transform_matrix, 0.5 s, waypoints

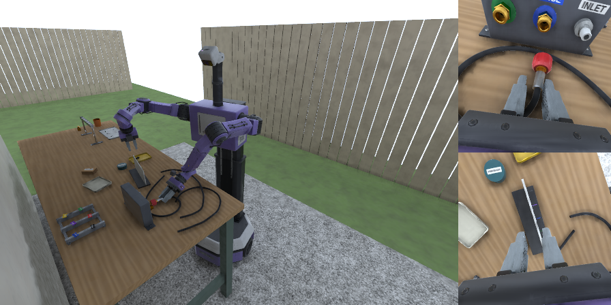R 421 -375 216, -18 -14 -97, -83 54 8, 26. L 517 -72 20, 83 -24 -50, -28 -96 -1, 28. Base. Camera 1176 696 804, -78 -43 -46, -48 88 1
right matrix: -0.521 -0.835 -0.178 0.421 -0.827 0.545 -0.135 -0.375 0.210 0.077 -0.975 0.216; gripper: 0.026
left matrix: 0.481 -0.275 0.833 0.517 -0.143 -0.961 -0.236 -0.072 0.865 -0.006 -0.501 0.020; gripper: 0.028
base: 0.000 0.000 0.000

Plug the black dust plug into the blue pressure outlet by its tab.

right matrix: -0.935 -0.263 -0.237 0.348 -0.267 0.964 -0.017 -0.494 0.233 0.047 -0.971 0.184
left matrix: 0.527 -0.276 0.804 0.510 -0.154 -0.961 -0.229 -0.048 0.835 -0.003 -0.550 0.087
